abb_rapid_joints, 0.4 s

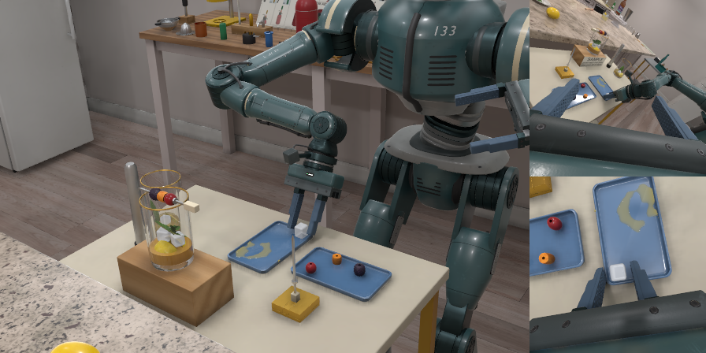R joints 72 33 -95 120 -142 84 90, 437 -84 27, 51 1 -86, 2 -100 0, 38. L joints 0 31 36 143 -79 80 1, 338 209 279, 53 -82 -20, -74 -57 37, 110. Torso joints 392. Base. Camera 1349 583 695, -69 -57 -44, -62 78 -6
T_ROB_R: MoveAbsJ [71.7,33.4,-95.2,120.3,-141.6,84.3,90.1], vmax, fine, tool0;
T_ROB_R: g_MoveTo 37.9;
T_ROB_L: MoveAbsJ [0.1,30.6,35.5,142.7,-79.5,80.1,0.9], vmax, fine, tool0;
T_ROB_L: g_MoveTo 110.0;
Set_torso [392.2];
Set_base [0.0,0.0,0.0];

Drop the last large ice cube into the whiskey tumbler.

T_ROB_R: MoveAbsJ [71.2,33.3,-95.3,120.0,-142.2,84.4,90.0], vmax, fine, tool0;
T_ROB_R: g_MoveTo 33.9;
T_ROB_L: MoveAbsJ [0.1,30.5,35.5,142.7,-79.5,80.1,0.8], vmax, fine, tool0;
